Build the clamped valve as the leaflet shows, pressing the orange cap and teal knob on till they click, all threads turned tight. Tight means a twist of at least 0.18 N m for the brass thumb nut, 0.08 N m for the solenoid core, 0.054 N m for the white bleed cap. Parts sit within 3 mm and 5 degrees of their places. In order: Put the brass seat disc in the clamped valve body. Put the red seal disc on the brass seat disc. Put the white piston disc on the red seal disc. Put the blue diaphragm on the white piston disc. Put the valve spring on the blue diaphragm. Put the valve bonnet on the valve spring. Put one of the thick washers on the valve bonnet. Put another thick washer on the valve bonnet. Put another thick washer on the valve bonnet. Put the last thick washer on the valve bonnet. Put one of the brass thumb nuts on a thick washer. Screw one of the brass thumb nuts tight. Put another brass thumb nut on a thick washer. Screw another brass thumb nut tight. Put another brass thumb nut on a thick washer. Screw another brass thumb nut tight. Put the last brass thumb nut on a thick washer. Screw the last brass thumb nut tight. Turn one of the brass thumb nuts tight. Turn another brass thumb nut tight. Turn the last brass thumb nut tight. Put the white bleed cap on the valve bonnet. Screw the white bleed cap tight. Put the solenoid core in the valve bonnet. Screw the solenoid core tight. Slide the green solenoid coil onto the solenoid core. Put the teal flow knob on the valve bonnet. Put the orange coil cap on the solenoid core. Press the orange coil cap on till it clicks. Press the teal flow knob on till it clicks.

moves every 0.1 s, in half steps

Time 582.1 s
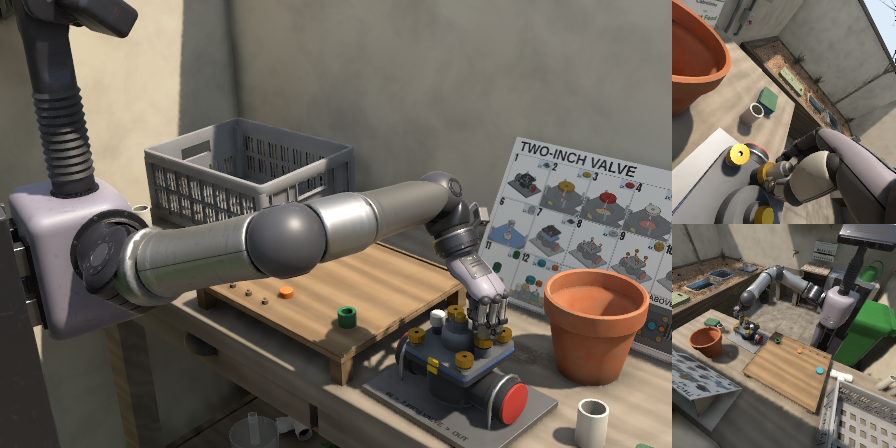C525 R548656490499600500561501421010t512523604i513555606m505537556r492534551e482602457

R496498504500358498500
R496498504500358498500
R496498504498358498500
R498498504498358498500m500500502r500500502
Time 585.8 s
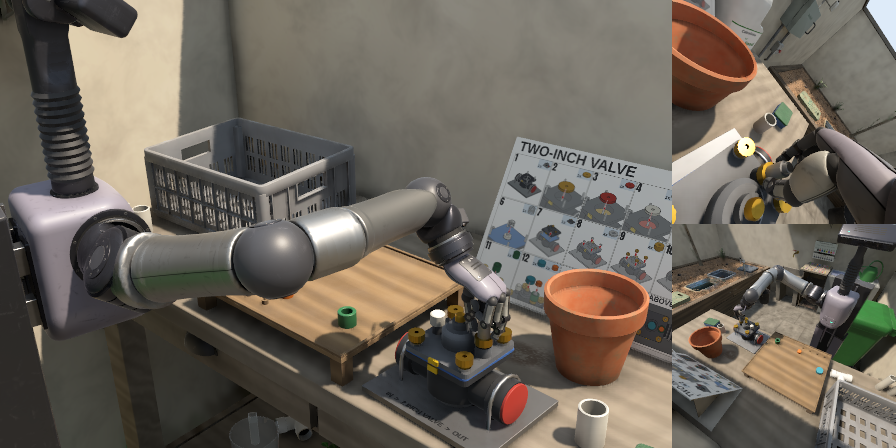C525 R548656490499600500581501441011t512523604i513556606m506537555r492534551e477606447

R496498504498358498500m500500504
R496498504498358498500m500500503r500500502
R498498502498364496500t500504500i500496500m500500504r500500502
R500498502500402496500t500505500i500496500r500500501
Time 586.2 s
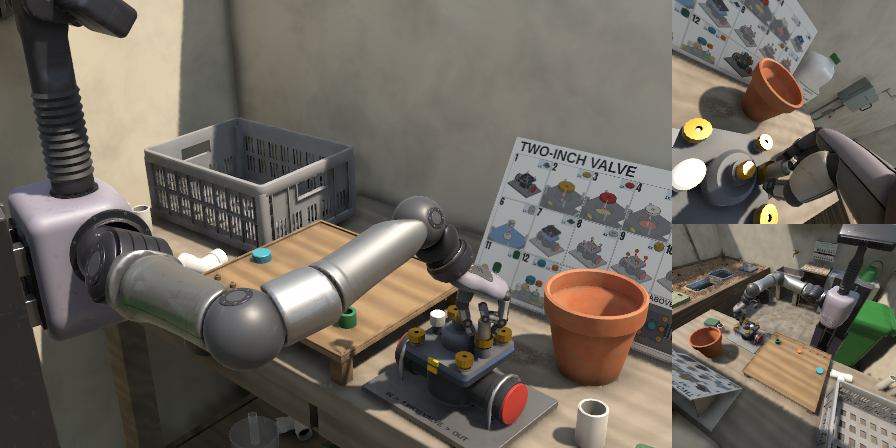C525 R547656490499600500599501512010t512523604i513555605m506536560r492534555e470620436

R500498502500452496500i499500500
R500500502500518500500t500504500i500501500
R500500504500572500500t500505498i501493498m499501501
R500502504500612502500t501511496i502486496m500501498r500500498e530440534
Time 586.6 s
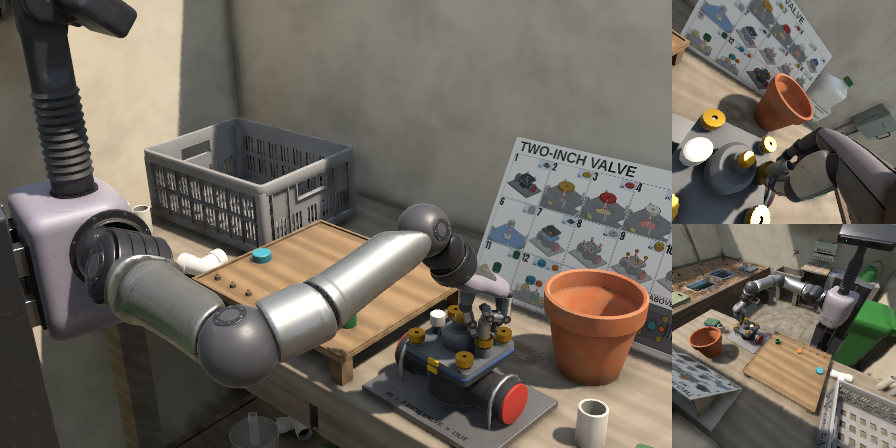C525 R547656490500600500598500520006t512527605i513555605m506536561r492534555e469622435

R500502502500632500500t502516494i503482494m500500497
R500500502498640500500r500500497
R500500502498642498500m500500497
R500500502498642498500t503515495r500500498
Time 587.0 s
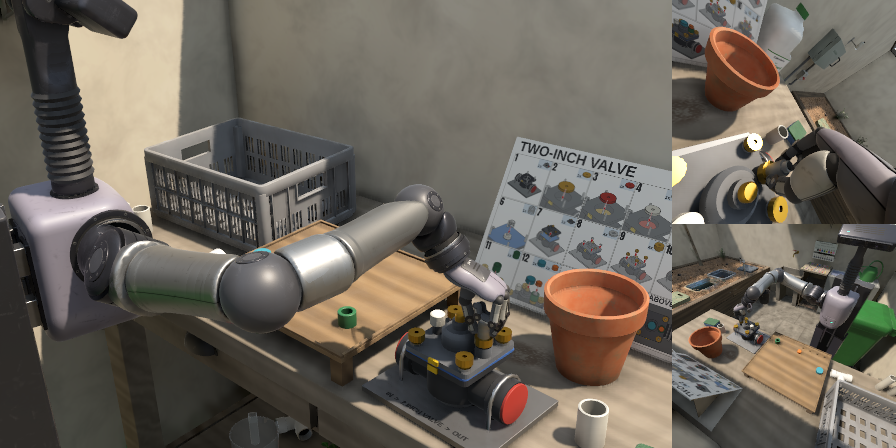C525 R547656490499600501587501452004t512528604i513552605m506536558r492534553e476609445

R500500502498642498500t503513496i502487496m500500497r500500498
R500500502498642498500t503511496i501489496r500500498
R500500502498636498500t502509497i501491497
R500500504498602498500t501504499i500497499m500500501r500500501
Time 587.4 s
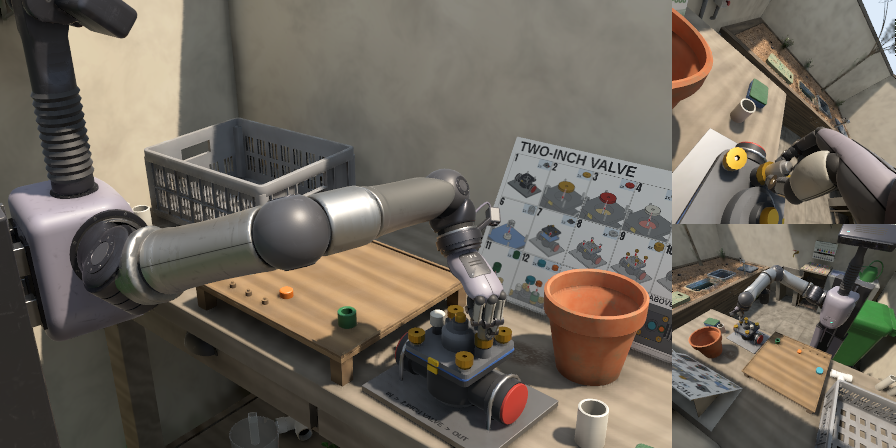C525 R547656490500600500530500405005t512526604i513551605m506536555r492534550e484601462

R500500504500556498500t500501500i500501500
R500498502500484500500t500499500i500503500
R498498500500424500500t501499500
R496498500500382500500e460516401
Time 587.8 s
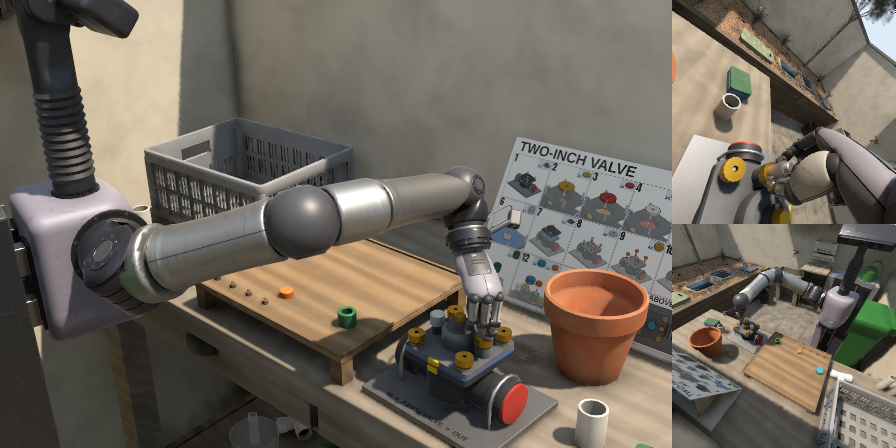C525 R548657490500600500520500402008t511525604i513554605m506537557r492534552e485601465

R494498502500364500500i500499500
R494498502500358498500i500499500
R496496504500358498500
R496496504498358498500
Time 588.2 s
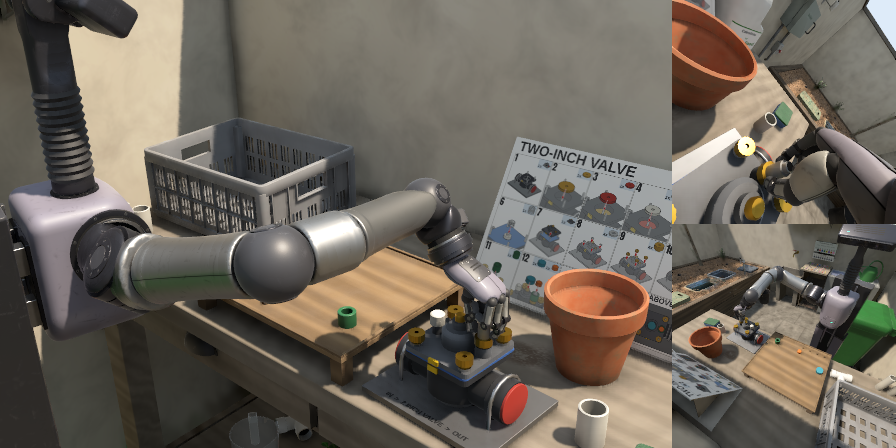C525 R547657490499600501581501441008t512524604i513554605m506537557r492534552e477607447

R498498504498358498500
R498498504498358498500
R498498502500364498500t500503500i499502500m500500506r500500504
R498496502500402496500t500504500
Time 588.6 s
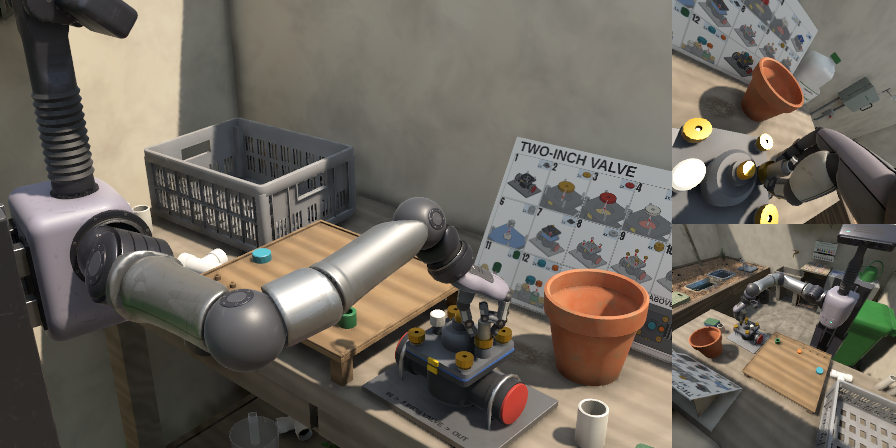C525 R547657490499600500599501512008t512525604i513555605m506536558r492534552e470620436

R500498500500452496500
R500500502498518498500t500501500i500498500
R502502502498572500500t501507498i501492498m499500500r500500499
R500502504500610500500t501513495i502486496m500500498r500500497
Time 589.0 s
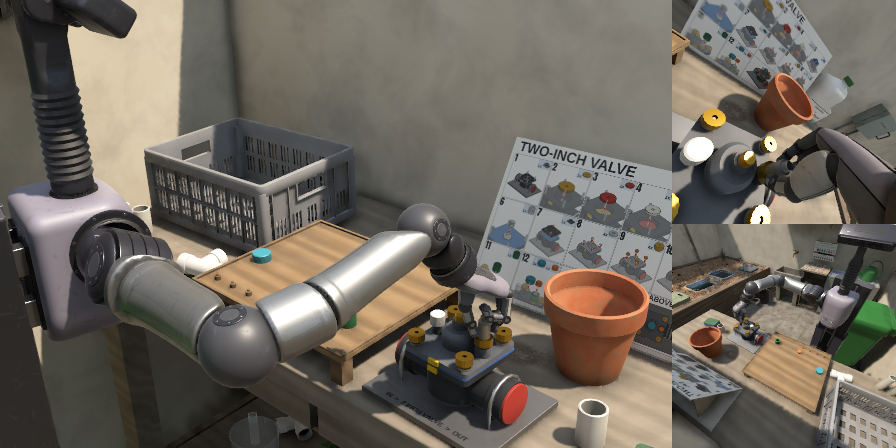C525 R547656490500600500598500520006t512527604i513555605m506536561r492534555e469622435

R500502504500630500500t502516494i503485495m500500497
R500500502500640498500e552408575
R502500502498644498500m500500497r500500498
R502500502498644498500r500500498
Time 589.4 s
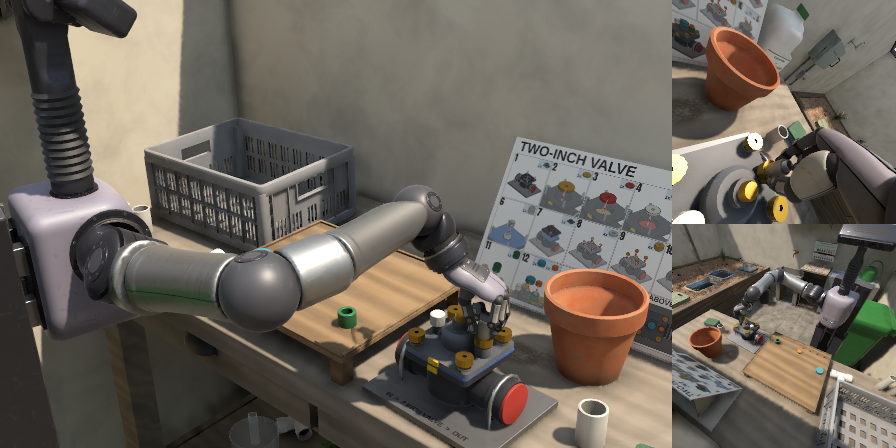C525 R547656490499600500588501452004t512528604i514553605m506536558r492534552e476609444

R502500502498644498500t503510497i500491497m500500497r500500498
R502500502500642498500t503512496i500490497r500500498
R500500502500636498500t503511497i500492498
R500498502500602498500t501504499i501497499m500500501r500500501
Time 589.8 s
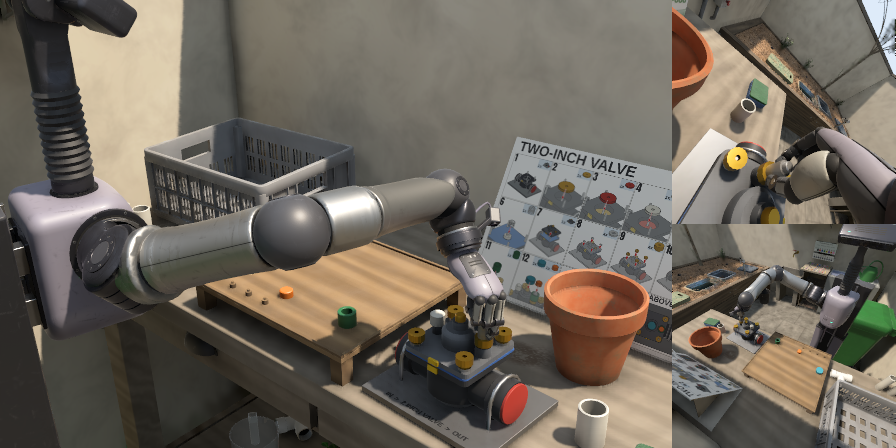C525 R547656490500600500539500408005t512527604i513552604m506536555r492534550e484601462

R500500502498556500500t500499500i501501500
R500498502500484500500
R498498500500424500500t501500500
R496498500500382500500t501501500
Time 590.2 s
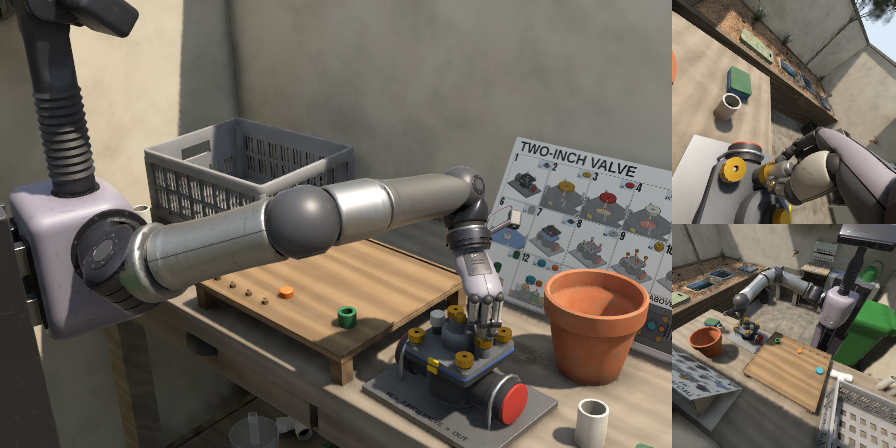C525 R548657490500600500521500402007t511525604i514554605m506536556r492534551e485601465

R494498500500364500500
R494498502500358500500t500503499i500498500e443552380
R496498504500358498500
R496498504500358498500
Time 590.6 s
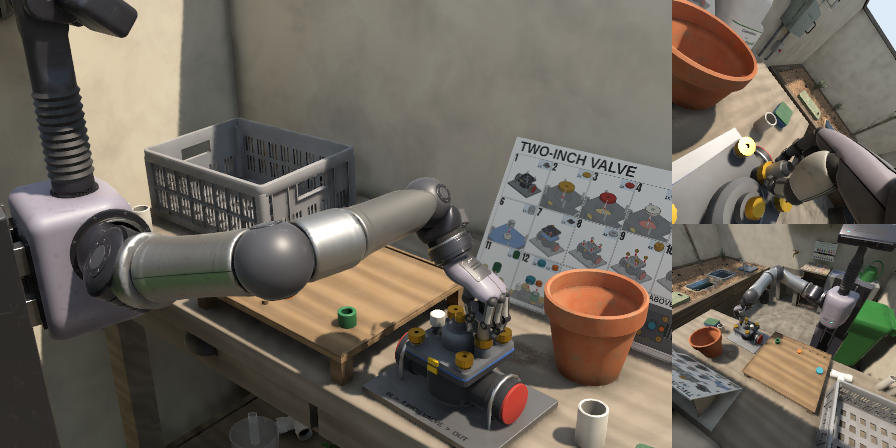C525 R547657490499600500581501441007t512525604i514553605m506536556r492534551e477606447

R498498504500358498500t499503499
R498496504498356498500t499503499i501497499
R498496502498364496500t499503499
R498496502500400494500
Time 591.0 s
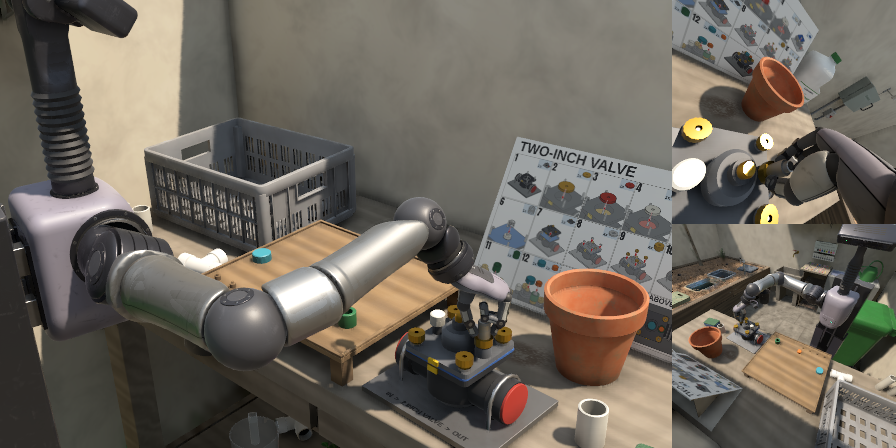C525 R547657490499600500599502512006t512526604i515554605m506536556r492534551e470620436

R498496500500440496500t499503500i500496499
Ri500495499
hold
Ri500495499
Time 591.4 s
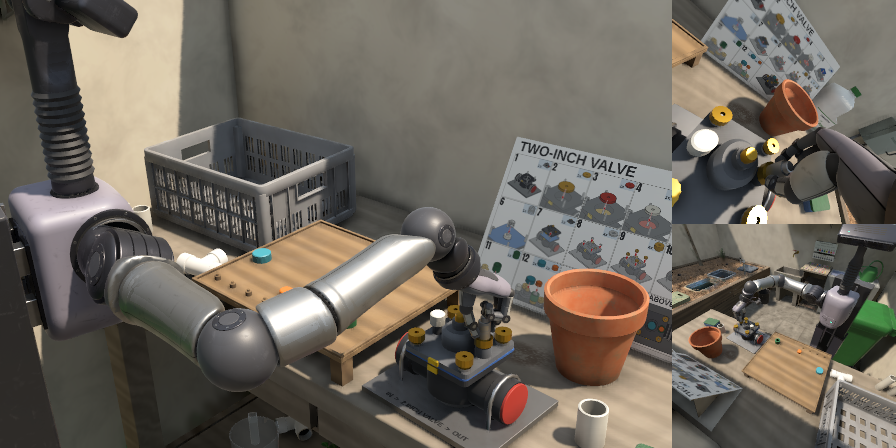C525 R547656490500600500593500537006t512526604i514553605m506536556r492534551e468624434

hold
Ri501494498
Rt500503499i499498499m500500506r500500504
R498500502500504500500t501506499i499496499m500500505r500500503
R498498502500512500500t501508498i499494499m500501500r500501499
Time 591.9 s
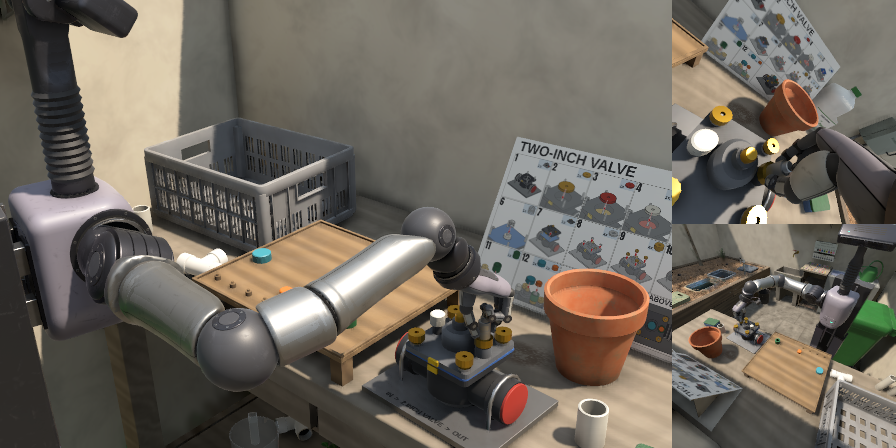C525 R547656490500600500593500537005t512527604i513554605m506536560r492534554e468624434

R498500502500544500500t501508498i501493498m500500497r500500498
R500500502500582500500t501509497i501490497r500500498
R500500502500614500500t501506498i501493498m500500497r500500498
R500500502500632500500r500500498
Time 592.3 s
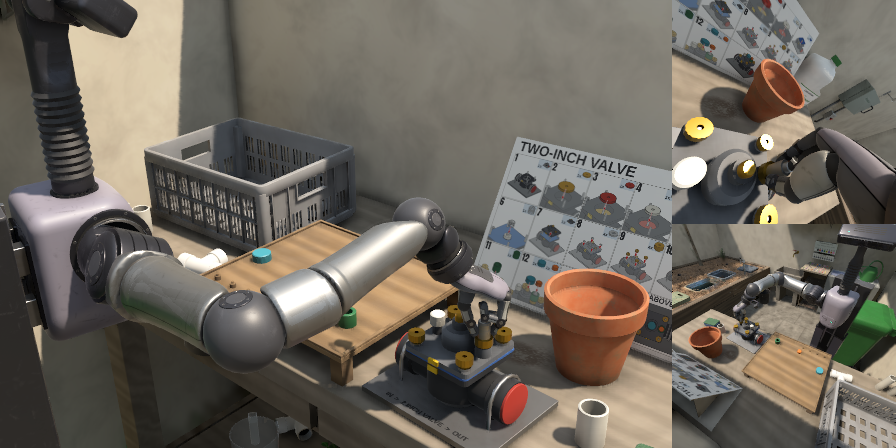C525 R547657490499600500600501496005t512527604i513553605m506536556r492534551e470619436

R500498502500638498500t501507498i501493498m500500498r500500498e552408575
R500498500500642498500t501509497i501491497m500500498r500500498
R500498500500642498500t500507498i501493498r500500498
R500498500498644498500t500506498i501494498m500501498r500501498
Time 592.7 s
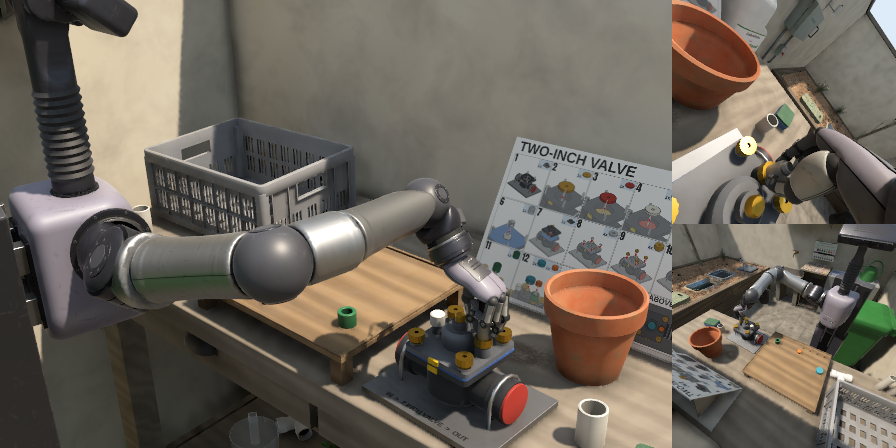C525 R547657490499600500570501429005t512526604i513552605m506537554r492534549e478605449

R500498502498642498500t500509498i501493498
R498498502498636498500t501508498i501495498
R498498504498602498500t501503500i500499500m500500501
R498498504500556498500t501500500i499501500m500499501r500499501
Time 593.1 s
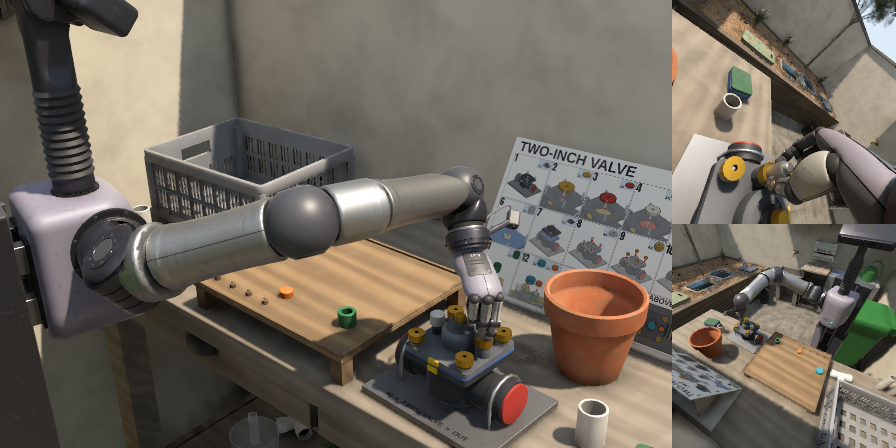C525 R548657490500600500511500401006t510526604i514553605m506537553r492535548e486601466

R498498502500484498500t501499500i499501500
R496498500500424500500
R496498500500382500500
R494498502500364500500i501500500
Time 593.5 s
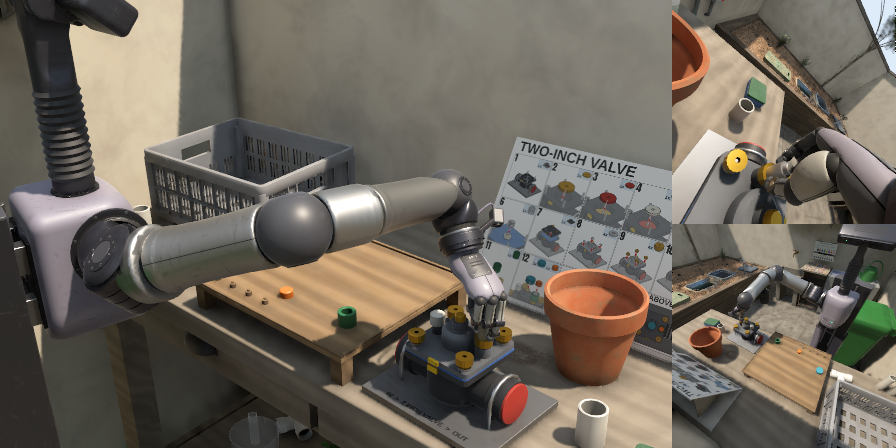C525 R548657490500600500544500410008t512524604i513553604m506536554r492534549e484601461

R496498504500358498500i500499500e443554380
R496498504500358498500t500502499i500499500
R496498504498358498500i500499500
R496498504498358498500
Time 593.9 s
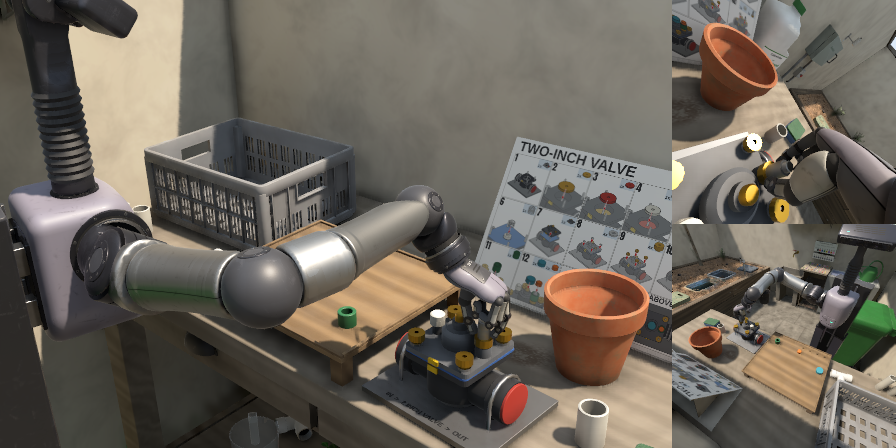C525 R547657490499600500594501465007t512525604i513554605m506536554r492534549e475610443

R496496504498356498500
R498498502500364498500t501500500i500501500m499500508r500500507
R500496502500402496500t501504499i500495499m499500507r500500506
R500496500500452496500t501509498i501490497m500501503r500501502
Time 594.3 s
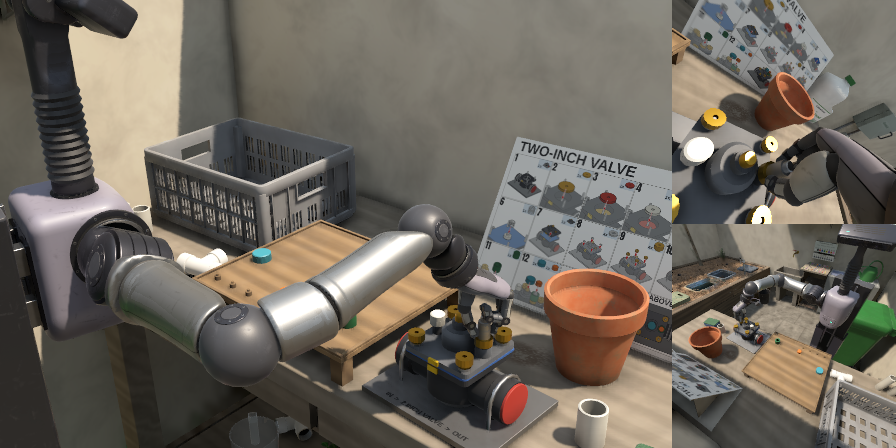C525 R547657490500600500595500530006t513526603i513554605m505536560r492534554e469622435

R500498502498518498500t502514496i502485495m500501498r500500498
R498500502498572500500t501509498i502490497m500500497
R498498502500612500500t500504499i501495499r500500498
R500498502500630500500i501496499m500500497r500500498
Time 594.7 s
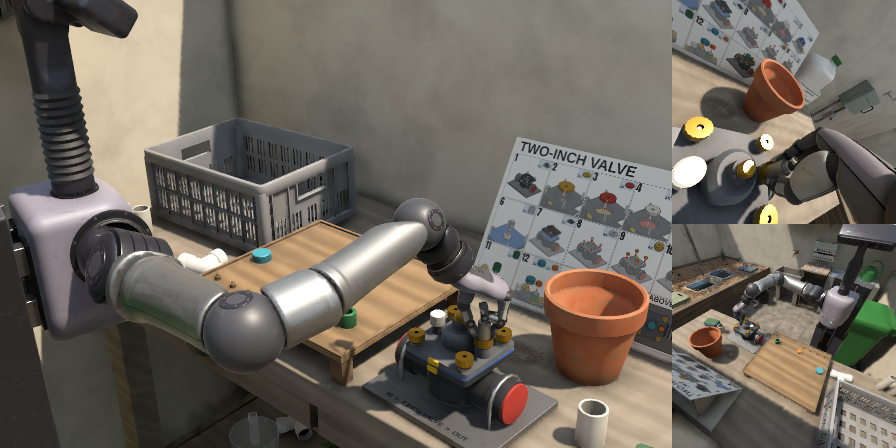C525 R547657490499600500600501496005t512527604i513553605m505536557r492534551e470619436

R500498502500640498500t501505499i500494499r500500498
R500500502498642498500t502507498i501492498r500500498e558412596
R500500502498644498500t502504499i501495499m500501498r500501498
R500500502498642498500
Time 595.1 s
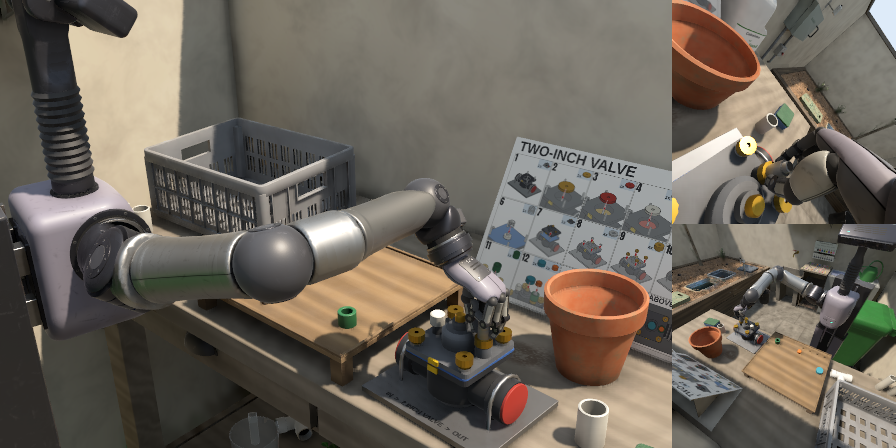C525 R547657490499600500570501429006t512526604i514553605m505537554r492535549e478605449

R500500502500642498500t501507498i500494498
R500498502498636498500t501506498i500495498
R500498504498602498500t500502500i500499500
R498498504498556498500t501500500i500502500m500500501
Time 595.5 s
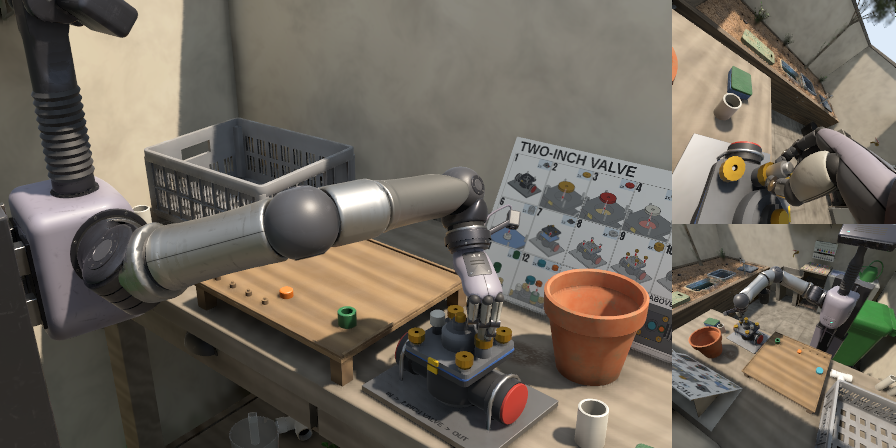C525 R548657490500600500511500401007t511525604i513553605m505538553r492535548e486601466

R498498502500484498500
R496498500500424500500t501500500
R496498500500382500500
R494498502500364500500
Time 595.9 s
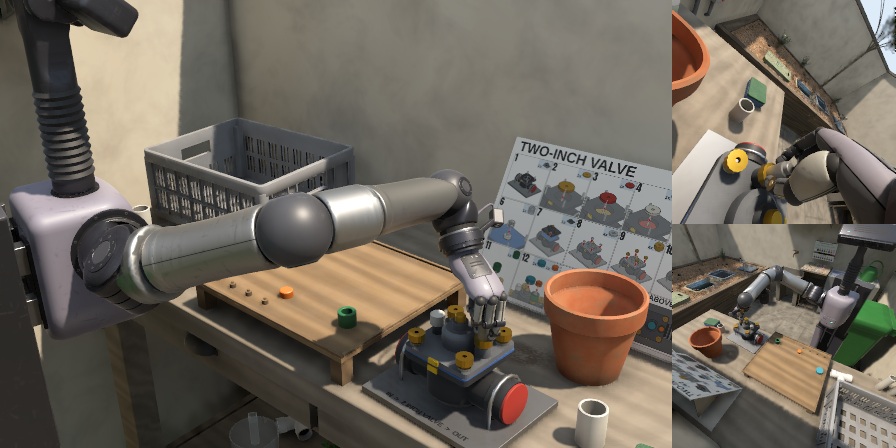C525 R548657490500600500544500410009t513524604i513554605m505538554r492535548e484601461

R496498502500358500500
R496498504500358498500
R496498504500358498500
R496498504500358498500
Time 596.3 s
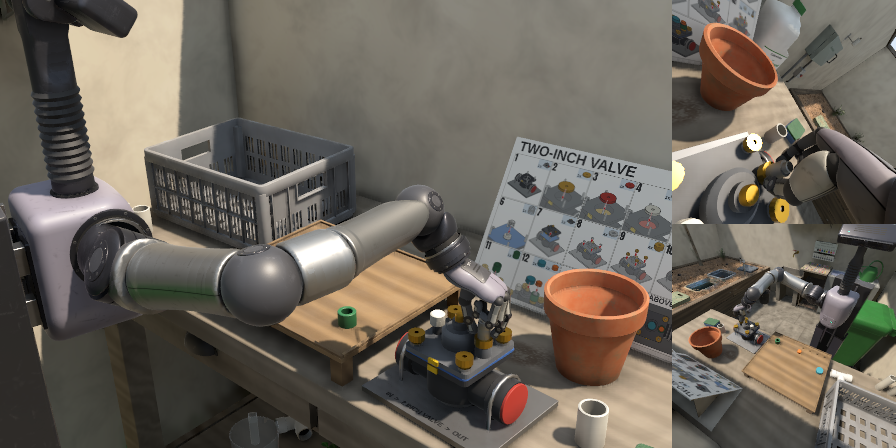C525 R547657490499600500594501465008t513525604i513554605m505538554r492535548e475609443

R496498502498356498500t499501499
R498498502498364496500t500503501i499503501m500499508r500499507
R500496502500402496500t500503501
R500496502500452496500
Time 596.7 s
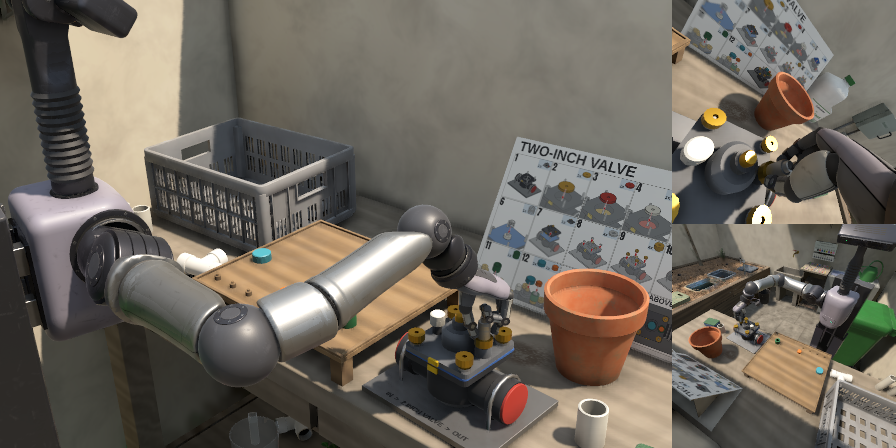C525 R547657490500600500595500530007t512526605i513557606m505536560r492534554e469622435

R500498502500518498500t500502499i500496499
R500500502498572500500t501509497i502489497m500501500r500500499
R500502502500610502500t502515494i503484495m500500497r500500497
R500500504500630500500t502513495i502488496e541412555
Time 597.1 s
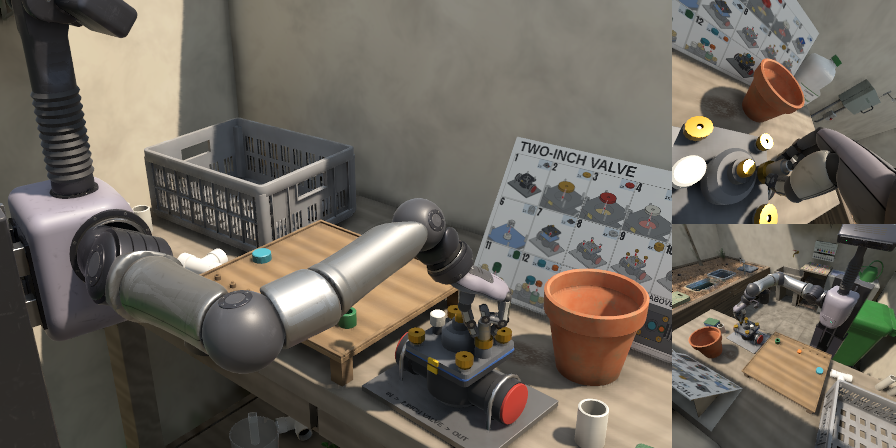C525 R547657490499600500600501496004t512528604i514553605m505537559r492534553e470619436

R500500504500640498500t502511496i501490497r500500498
R502498502498642498500t502512496i501489497m500500497r500500498
R502498502498644498500t502514495i501487496r500500498
R502498502498644498500t502509497i501493498m500500497r500500498
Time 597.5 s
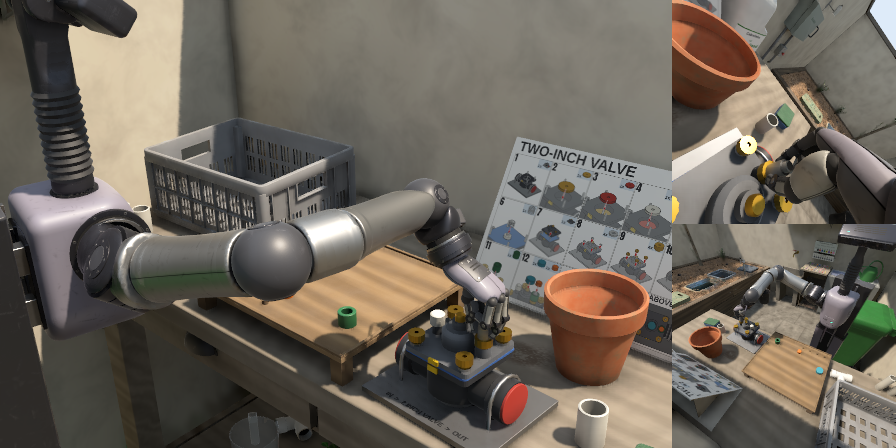C525 R547657490499600500570501429004t512527604i513552604m505537556r492534551e478604449

R500498502498642498500t502511496i501492497m500500498r500500498e557470618
R500498502500636498500t502510497i501493498
R500500502500602498500t501504499i500498499m500500501r500500501
R500498502500556498500t501500500i500501500
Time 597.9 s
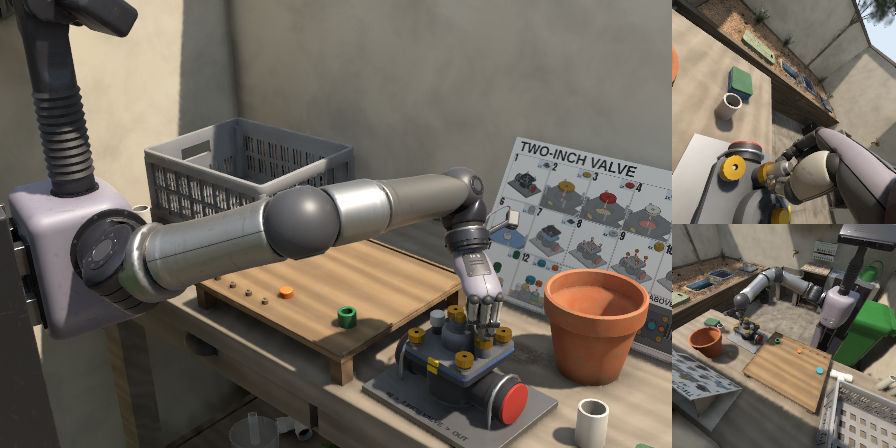C525 R547657490500600500516500401005t511526604i513552604m506537555r492534549e486601466

R498498502500484498500t501499500i500501500
R498498500500424500500
R496498500500382500500
R496498500500364500500
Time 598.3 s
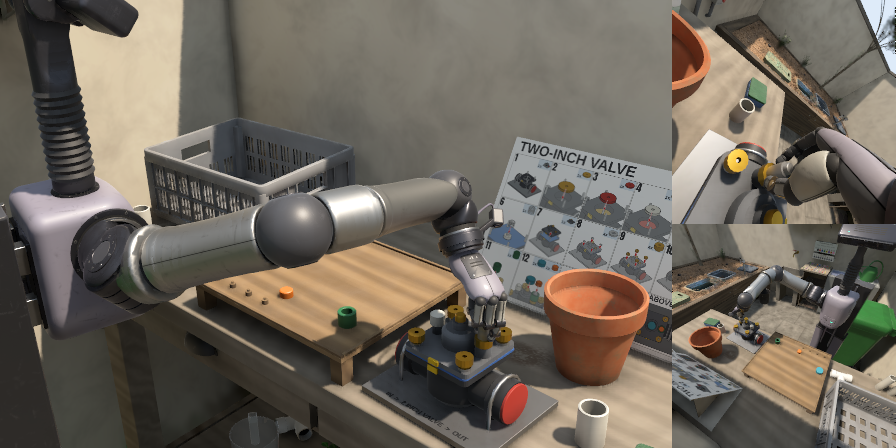C525 R548657490500600500545500411008t513524604i513554604m505536556r492534551e484601461

R494498502500360500500i500498500
R496498504500358498500t499502500
R496498504498358498500i500499500
R496498504500356498500t499503500
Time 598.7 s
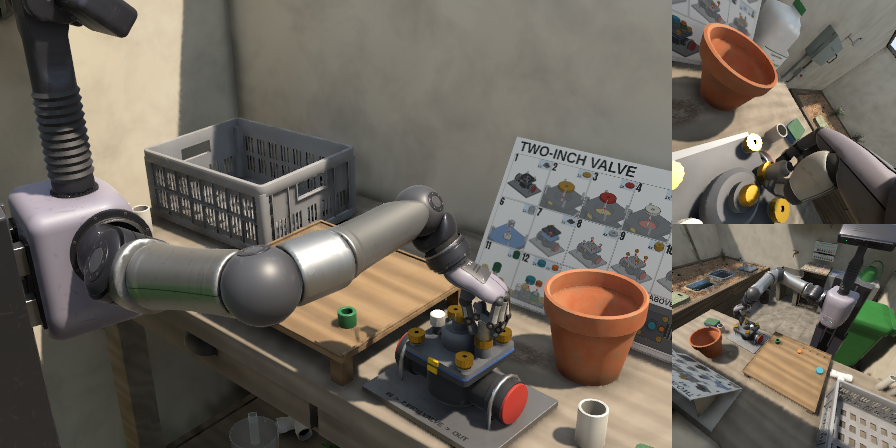C525 R547657490499600500594501466007t512525604i513553605m505536556r492534551e475609443

R496498504498358498500
R498498504500364498500t500502499i500498500
R500496502500400496500
R500496502500440496500
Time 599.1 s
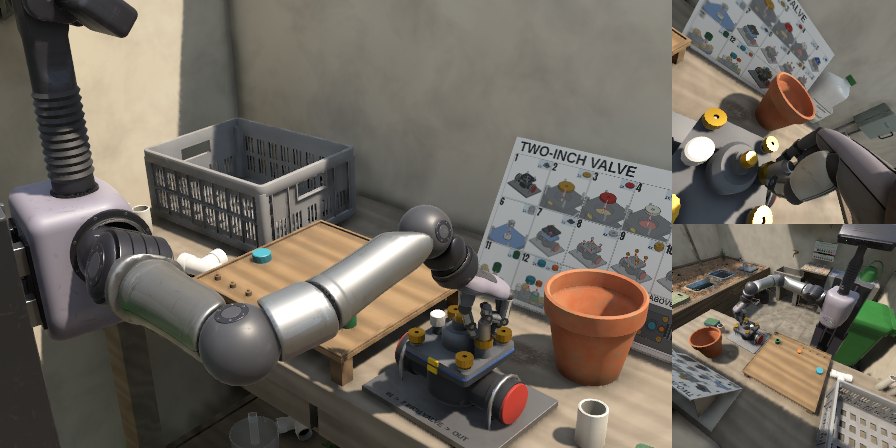C525 R547657490499600500596501526007t512526604i513554605m506536556r492534551e469622435

Ri500496499
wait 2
R498498500
Ri501496499
Rt500501500i500498500m500500506r500500505
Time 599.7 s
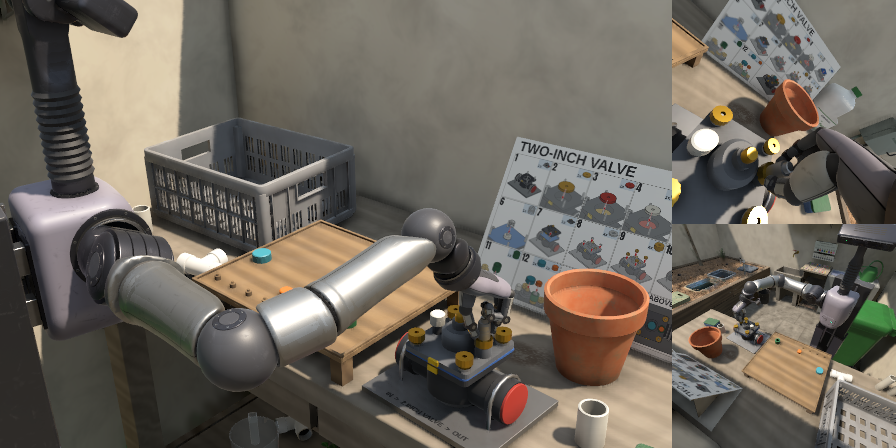C525 R547657490500600500593500537007t512525604i513553605m506536556r492534551e468624434

R498498500500502500500t501505499i501495499m500500505r500500504
R498498502500510500500t501507498i501493498m500500501r500501500
R498500502500544500500m500500497r500500498
R498500502498582500500t500508498i501491497e519470517
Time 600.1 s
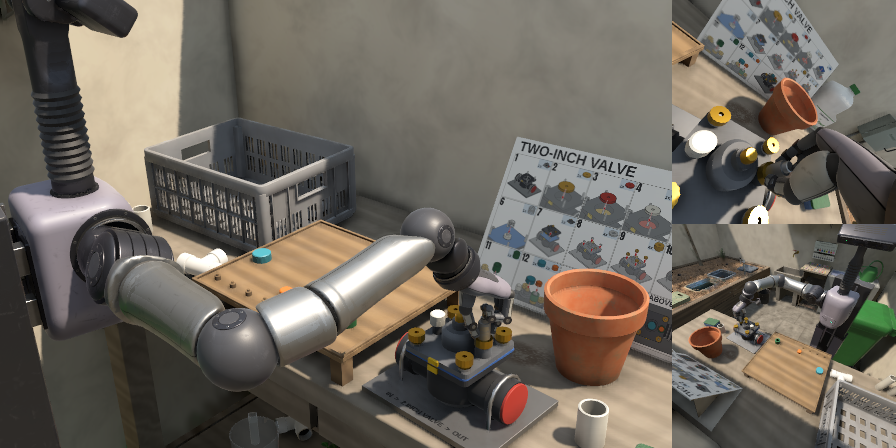C525 R547657490500600500594500535005t513526604i513553605m506536559r492534553e468623434

R498498502500614500500t500505499i501494498m500500497r500500498
R500498502500632500500m500500497r500500498
R500498502500640498500t501506499i501492498r500500498
R500498502500642498500t502508498i501490497m500501498r500500498
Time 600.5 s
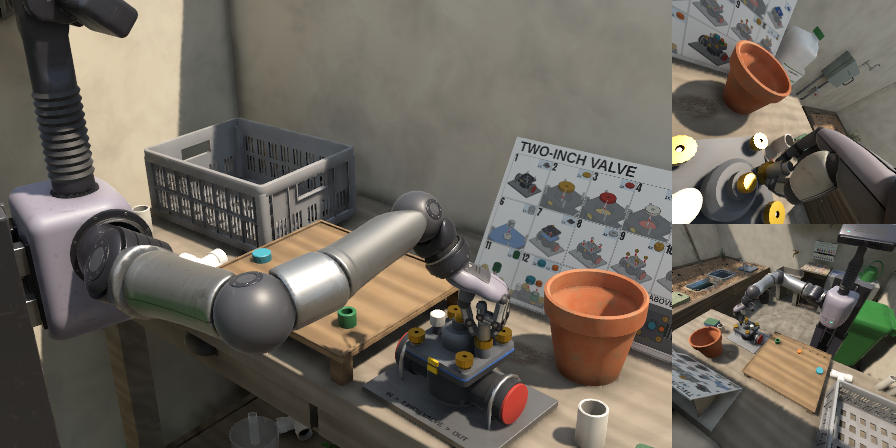C525 R547657490499600500595501469005t512526604i513553605m506536555r492534550e474613441

R500498502498644498500t501505499i500494499r500500498
R500498502500644498500
R500498502498642498500r499501499
R498500502498636498500i501495499r500501499
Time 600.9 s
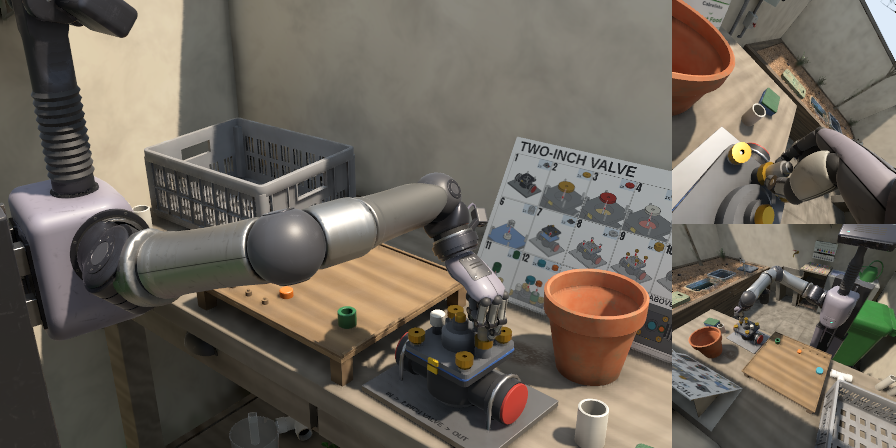C525 R548657490499600500547501412006t512526604i513552605m506537554r492534548e483603458

R498500502498602498500t500502499i500499499r500500501
R498498504500556498500t501500500i500501500
R498498502500484498500t501498500i500502500r500499501e492486494
R496498502500422500500
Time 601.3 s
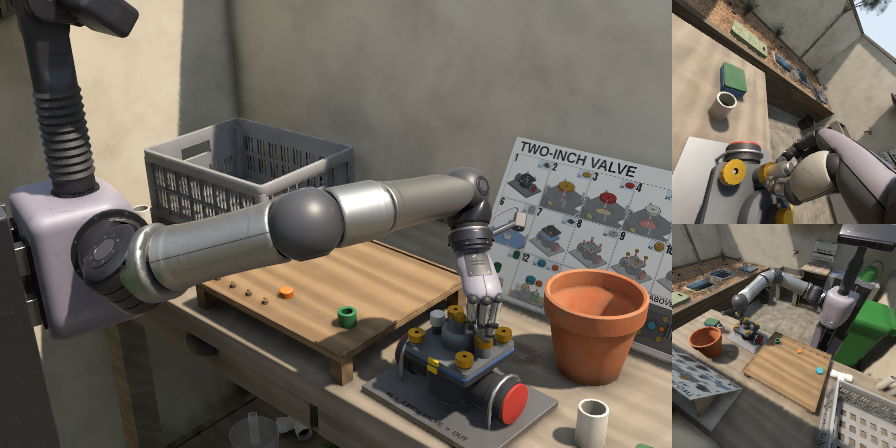C525 R548657490500600500509500400008t512525604i513554605m506537554r492534549e487602467

R496498500500382500500
R494498502500364500500
R496498502500358500500m500500501e445556380
R496498504500358498500
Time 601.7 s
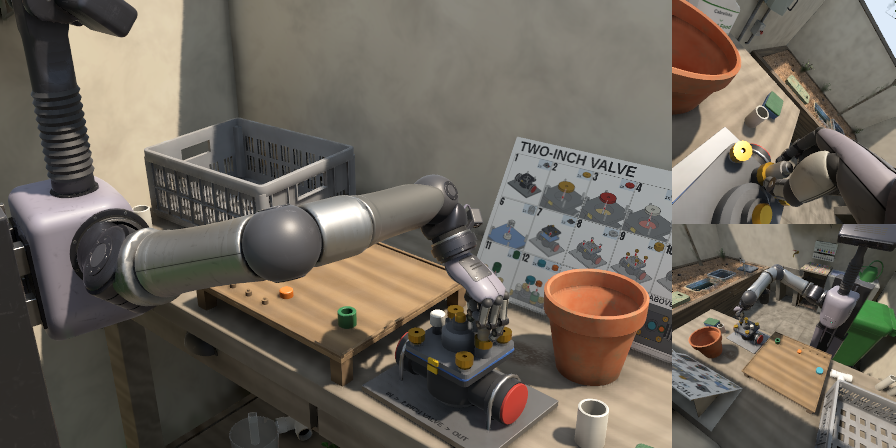C525 R548657490499600500568501427010t512523604i513554605m506537554r492534549e480603452

R496498504500358498500
R496496504498358498500m500500502r500500501
R496496504498358498500i500501500m500499504r500500503
R498496502498364496500t500504500i500497500m499499508r500500506
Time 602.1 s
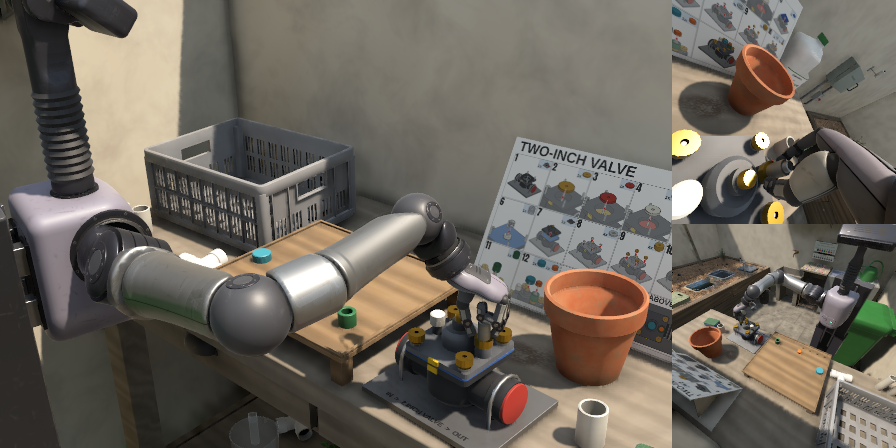C525 R547657490499600500600501493010t512523604i513555605m506537556r492534550e471617437

R500498500500402496500i499500500
R500498500500452496500t500504500
R500500502500518498500i500499500m500501502
R500502502500572500500t500505498i501492498m500501500
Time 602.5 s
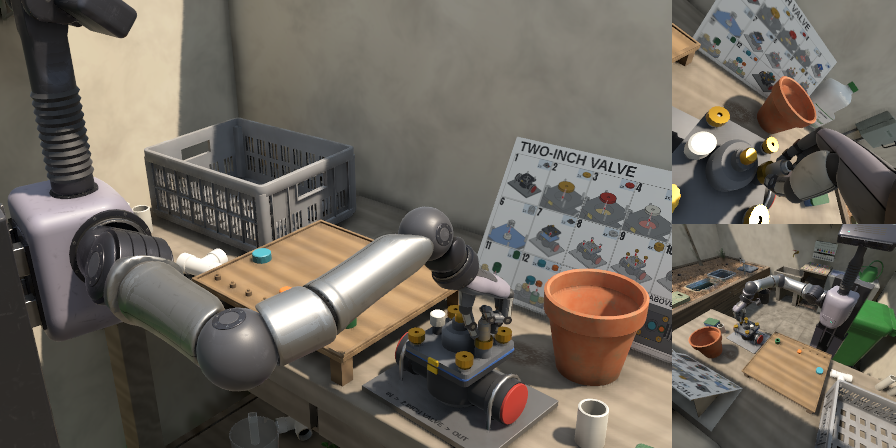C525 R547657490500600500595500530006t513526604i512555605m505536561r492534555e468623434

R500502504500610500500t501511496i502486496m500500498r500500497
R500502502500630500500t502516494i503483494m500500497
R500500502500640500500
R500498502498642498500m500500497r500500498
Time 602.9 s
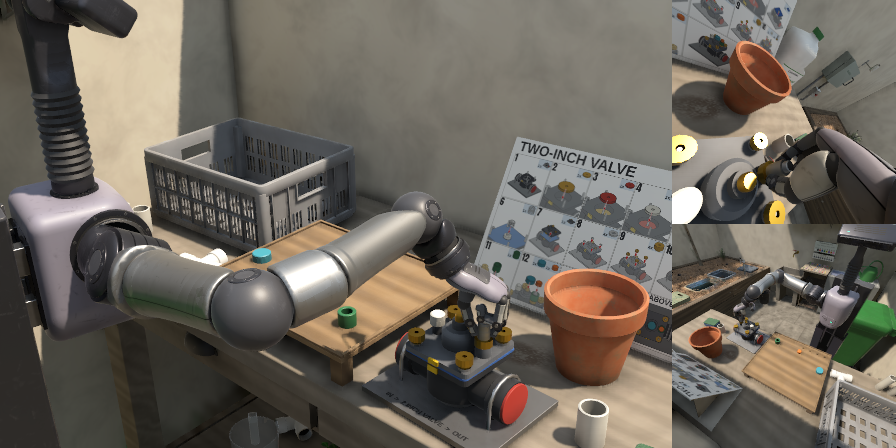C525 R547657490499600501595501469004t512528604i513553605m505536559r492534553e474612441

R500498502498644498500t503515495r500500498
R500498502498644498500t503510497i501490497m500500497r500500498e559446618
R500500502498644498500t503512496i501489496r500500498
R500500502498636498500t502510497i501491497
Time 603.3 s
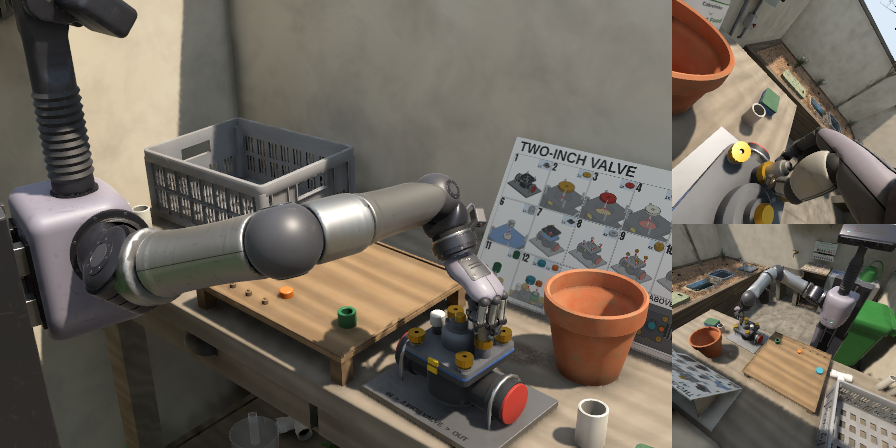C525 R547657490500600500547500412005t512527604i514552605m505536556r492534550e482601458

R500500504498602498500t500504499i500497499m500500501r500500501
R500500504500554498500t500500499i500501500
R500498502500484500500t500499500i500502500
R498498500500424500500t501499500
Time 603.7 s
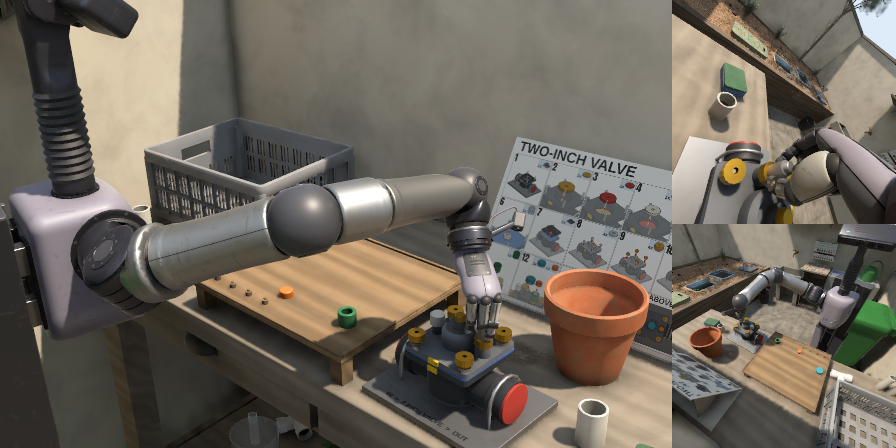C525 R548657490500600500510500400007t511526604i513554605m505536556r492534551e486601468

R496498500500382500500
R494498502500364500500
R494498502500358500500i500499500
R496496504500358498500
